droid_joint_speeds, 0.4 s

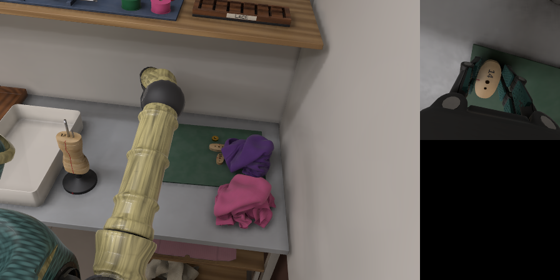R joints 112 1 26 56 -28 -61 19, 974 -58 38, 1 1 -100, 7 -100 0, 45. Torso joints 562. Base. Camera -204 -415 1058, 74 6 -67, 15 -99 8

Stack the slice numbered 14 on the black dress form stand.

[0.40, 0.13, 0.08, 0.60, -0.10, 0.09, -0.07, 0.67, 0.002, 0.000, 0.000, 0.000]
